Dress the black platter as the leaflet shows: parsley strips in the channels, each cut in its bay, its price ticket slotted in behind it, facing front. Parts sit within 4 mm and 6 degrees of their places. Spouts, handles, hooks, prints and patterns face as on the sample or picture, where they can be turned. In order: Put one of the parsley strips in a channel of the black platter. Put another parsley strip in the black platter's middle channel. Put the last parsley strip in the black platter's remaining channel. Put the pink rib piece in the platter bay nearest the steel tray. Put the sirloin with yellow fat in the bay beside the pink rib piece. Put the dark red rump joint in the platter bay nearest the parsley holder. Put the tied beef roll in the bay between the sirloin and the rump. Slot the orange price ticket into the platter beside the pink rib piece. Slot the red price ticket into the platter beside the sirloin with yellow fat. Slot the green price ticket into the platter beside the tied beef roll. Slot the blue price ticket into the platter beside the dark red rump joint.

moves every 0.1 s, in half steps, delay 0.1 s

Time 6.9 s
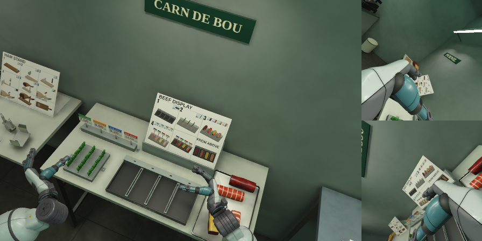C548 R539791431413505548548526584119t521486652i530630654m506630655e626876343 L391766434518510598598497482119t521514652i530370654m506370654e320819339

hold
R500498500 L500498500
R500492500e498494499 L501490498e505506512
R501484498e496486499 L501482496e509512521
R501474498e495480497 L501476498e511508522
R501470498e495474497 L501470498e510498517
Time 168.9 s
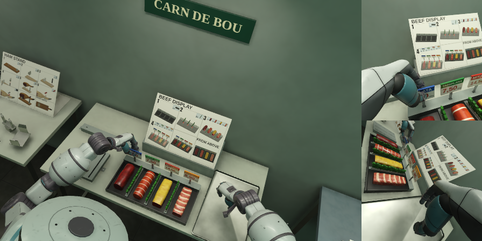C548 R588833426516598506461501592059t521519653i530598655m506597655e621747294 L471837496545589495467511406001t521455652i530434655m506433654e353833407

hold
L500498500t500501500i500499500m500499500
L500492500i500499500m500499500
L500484500t500503500i500497500m500497500
L498476499t500507500i500492500m500492500
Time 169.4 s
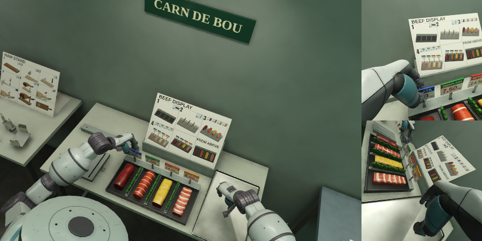C548 R588833426516598506461501592059t521519653i530598655m506597655e621747294 L471836496545589495467511406005t521456653i530432655m506431654e353832407

L492464498500502500500t500508500i500489500m500490500
L481454495499504502500
L459454491500508506500t500502501
L439460488501514511500t500500501i500499500
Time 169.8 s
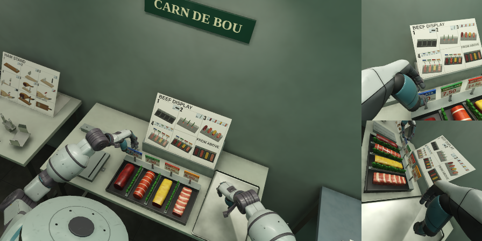C548 R588833426516598506461501592059t521519653i530598655m506597655e621747294 L467828495543590494464511407023t521464653i530421655m506422654e349828410

L418470482502520515500
L402478480504522518500
L396484478504522518500
L397484476502524517500
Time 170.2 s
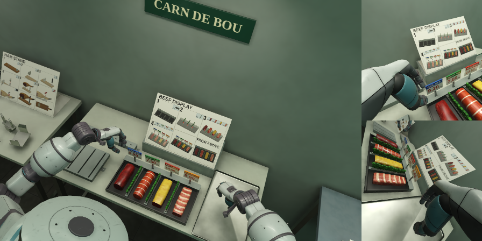C548 R588833426516598506461501592059t521519653i530598655m506597655e621747294 L447823491531595491450508414022t521464654i530421655m506421654e332815407

L399484477501524519500
L404486478502522517500
L418488482500518515500
L434490484499514512500
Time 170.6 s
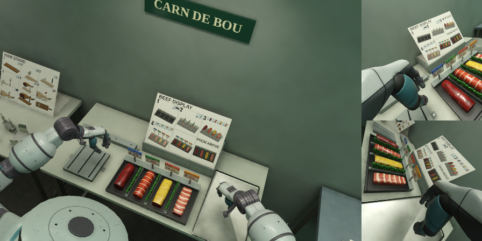C548 R588833426516598506461500592059t521519653i530598655m506597655e621747294 L427820487518598490437503423022t521464654i530421655m506421654e317800402

L455494490500510508500
L472498495500506506500
L488498499499504504500
hold
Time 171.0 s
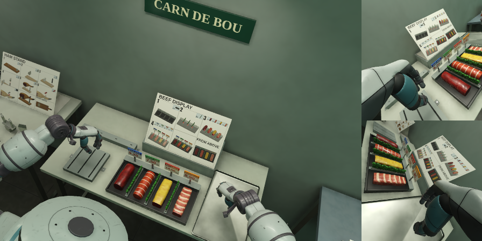C548 R588833426516598506461501592059t521519653i530598655m506597655e621747294 L420819485513599489433501426022t521464654i530421655m506421654e312794400

hold
L500502500
hold
hold
